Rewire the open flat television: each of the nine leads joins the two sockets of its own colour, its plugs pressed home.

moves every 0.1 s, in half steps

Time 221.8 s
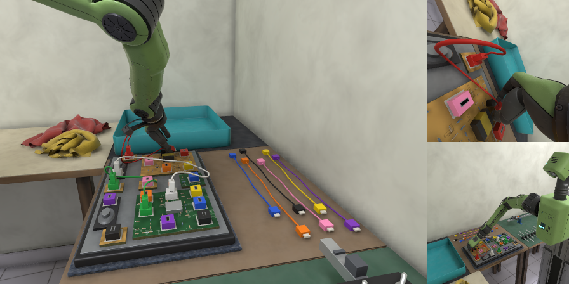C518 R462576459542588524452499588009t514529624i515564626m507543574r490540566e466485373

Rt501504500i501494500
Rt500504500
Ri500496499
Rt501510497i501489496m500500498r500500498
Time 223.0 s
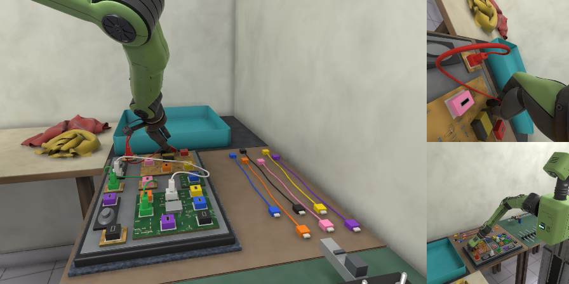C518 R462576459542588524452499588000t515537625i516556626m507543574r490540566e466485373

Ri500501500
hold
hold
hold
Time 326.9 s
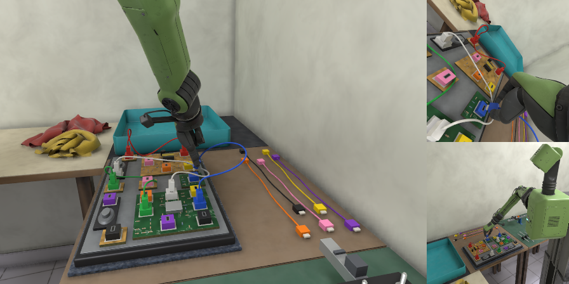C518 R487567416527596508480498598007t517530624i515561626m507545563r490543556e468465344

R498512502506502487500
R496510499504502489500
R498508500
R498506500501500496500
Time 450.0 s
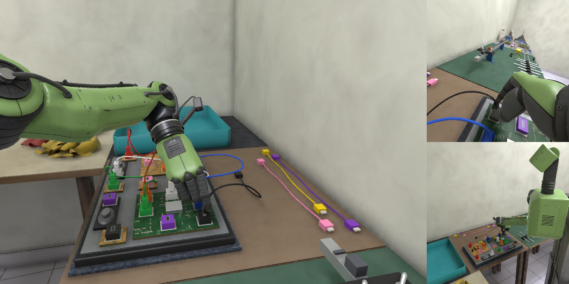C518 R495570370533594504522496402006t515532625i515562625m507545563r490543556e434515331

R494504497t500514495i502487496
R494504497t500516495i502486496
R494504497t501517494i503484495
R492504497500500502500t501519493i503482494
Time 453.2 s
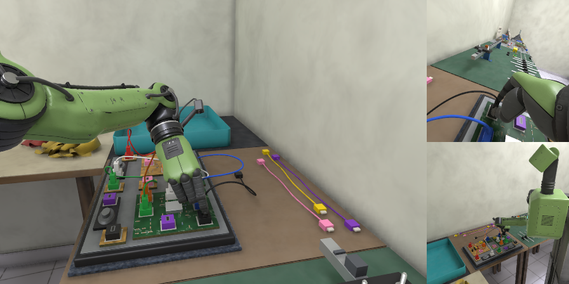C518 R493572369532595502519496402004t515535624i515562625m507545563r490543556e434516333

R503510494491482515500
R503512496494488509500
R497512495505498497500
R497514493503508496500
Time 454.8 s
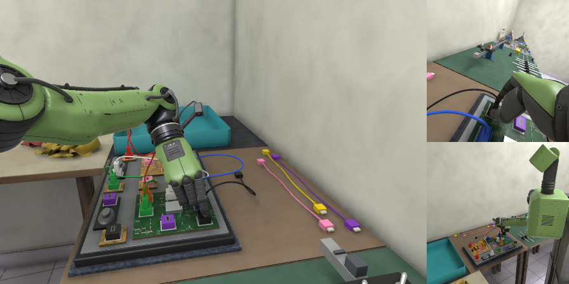C518 R493573369528596501523495403009t516531624i515565626m507545563r490543556e434516333

R498492502500498498500t500494500i500506500m500500502r500499502
R494472499499492496500t499494500i500504500m500497504r500499505
R489450494497484491500t499496500i500501500m500500506r500499505
R490424488494478489500m500500506r500499506
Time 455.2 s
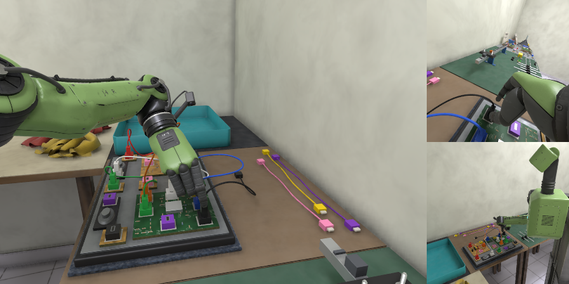C518 R492567369532595503528493404015t516525624i515569626m507543567r490542560e434514328

R497408481488476486500m500500506r500499505
R526418470483484483500m500500502r500499504
R558444459480498484500m499500502
R583474454484514487500m499500502r500500501
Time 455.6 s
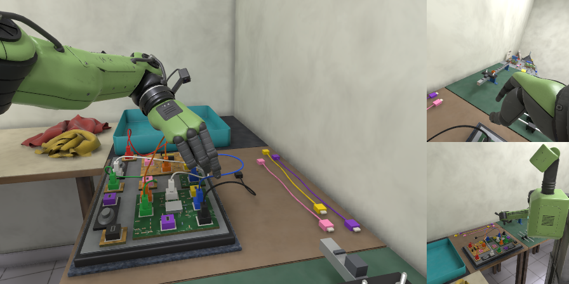C518 R500550361543590494535477409016t515525624i516568626m506543572r490540565e442502320

R595496454490524490500m500500502
R600508453495530491500m500500502
R594510451501530492500
R576508459503526492500
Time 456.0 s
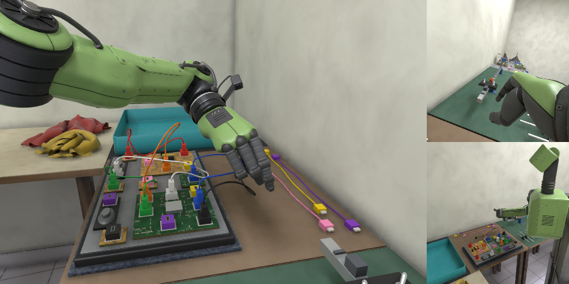C518 R520551351546587482514473405016t515525624i516568626m506543574r490540566e448501328

R558506468505518495500
R531504483503510496500
hold
hold
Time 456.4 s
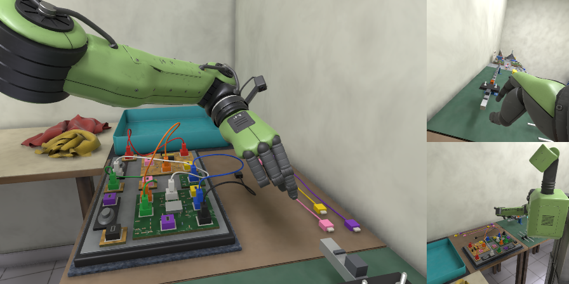C518 R526552348546587481507475404016t515525624i516568626m506543574r490540566e450501332

hold
hold
hold
B500500504
B500500515
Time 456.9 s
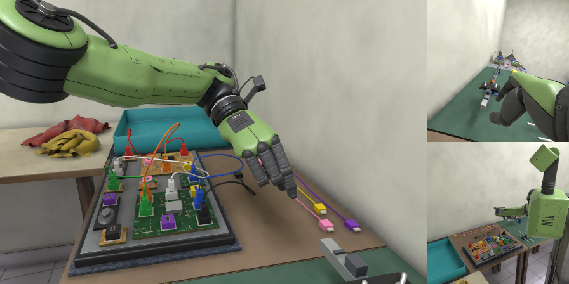C518 R526552348546587481508475404016t515525624i516568626m506543574r490540566e450501332

B500500531
R499500504500500500500 B500500547
B500500560
B500500567
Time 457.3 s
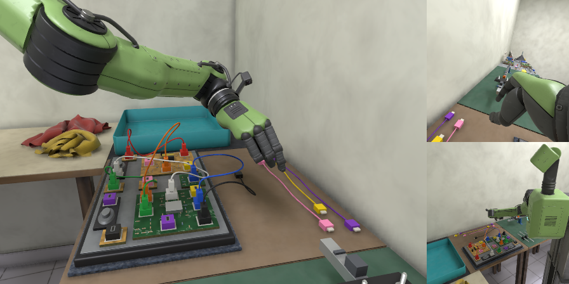C518 R527552377549587489523475406016t515525624i516568626m506543574r490540566e454501346

R498498502 B500500570
B500500569
B500500564
R500500500 B500500554
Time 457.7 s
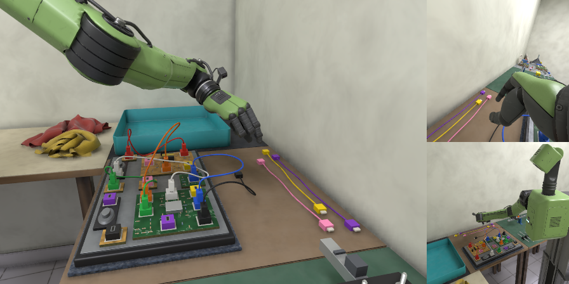C518 R521552413550587498541475412016t515525624i516568626m506543574r490540566e456501369

B500500541
R500500498 B500500526
hold
R503500496
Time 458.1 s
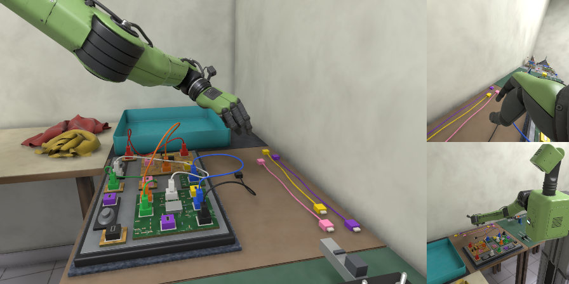C518 R517552424550587502546475415016t515525624i516568626m506543574r490540566e455501379

hold
hold
hold
R500500500500498500500
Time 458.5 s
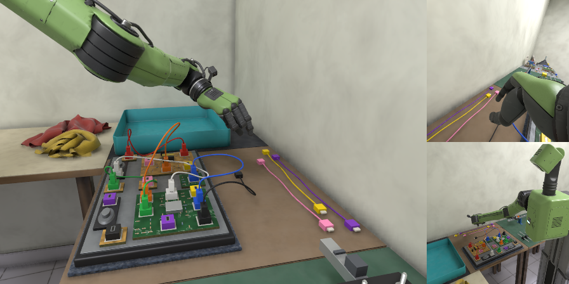C518 R518552424550587502546475415016t515525624i516568626m506543574r490540566e455501378

R500506498498484500500
R501514496496468499500
R501518494494452499500
R503518494492440499500
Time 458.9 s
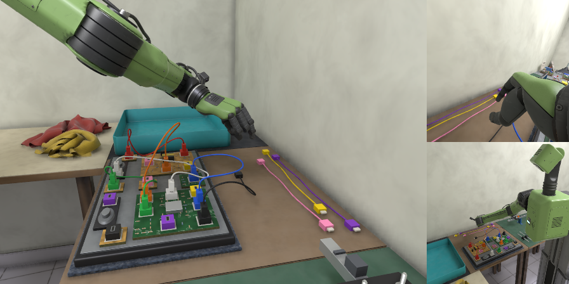C518 R518555423549586512567471432016t515525624i516568626m506543574r490540566e457498370

R503518496487436502500
R502516498485436503500
R504514501483436507500
R502514502480436509500
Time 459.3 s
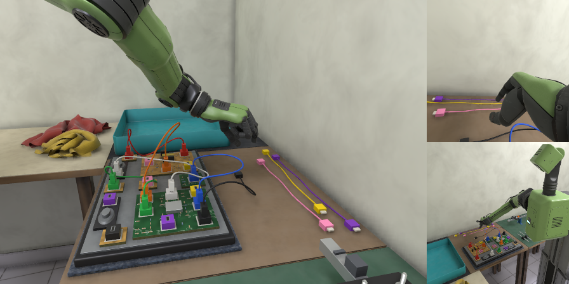C518 R519558423538590522591468474016t515525624i516568626m506543574r490540566e463483360

R502514502478438510500
R502514502476440512500
R504514503473440516500
R501516504475444518500
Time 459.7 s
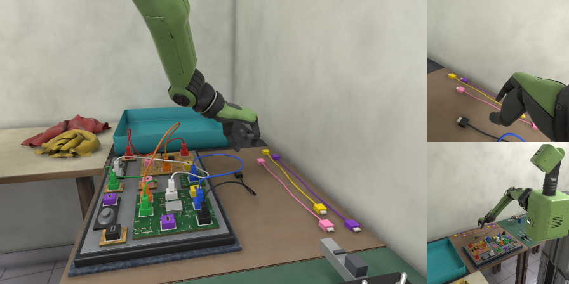C518 R519561423519597518595477523016t515525624i516568626m506543574r490540566e470466363

R500514502484460520500
R502512500495476519500
R502508498501482518500
R503508496505484519500
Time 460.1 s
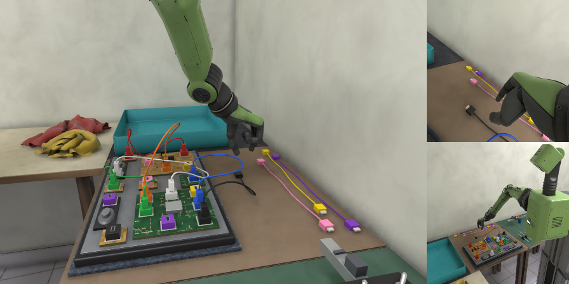C518 R519564423502599516590492542016t515525624i516568626m506543574r490540566e471461367

R505510495519492528500
R507514493538502537500
R506520491550508537500
R501526492555512534500
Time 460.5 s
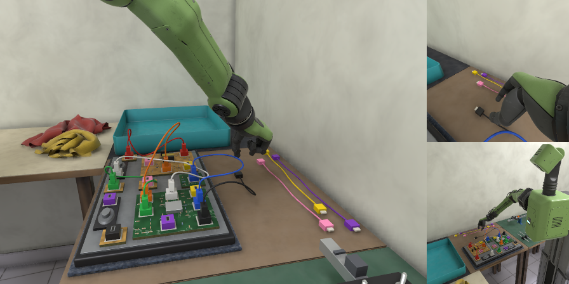C518 R519567423478588543592503540016t515525624i516568626m506543574r490540566e467472359

R497532493550516527500
R496536497541518519500
R496540499526518513500
R496538501513518506500
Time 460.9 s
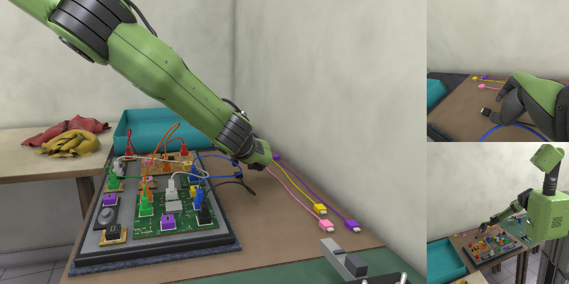C518 R518574423475570567596507529016t515525624i516568626m506543574r490540566e458492358

R500526500506514503500
R500514500502510502500
R500506500
R500502500
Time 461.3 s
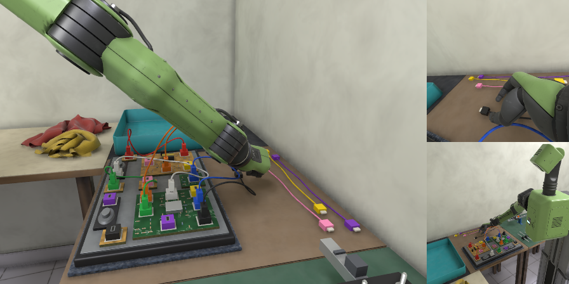C518 R518577423478569569597508523016t515525624i516568626m506543574r490540566e455496360

hold
hold
R498508512502502498500
R496518524503504496500
R492528531503506494500
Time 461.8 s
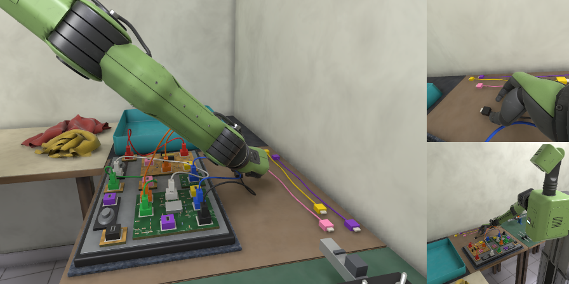C518 R518579425480568571597506522016t515525624i516568626m506543574r490540566e454499362

R494532535503508492500
R494532532503508492500
R496528526503506494500
R495522517501504496500
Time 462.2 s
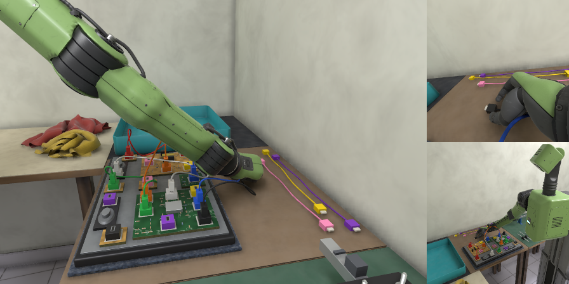C518 R517585432487567573599501517016t515525624i516568626m506543574r490540566e449507370

R496516511
R499508504500502498500e496506513
R500504502
Rt499508500i500492500
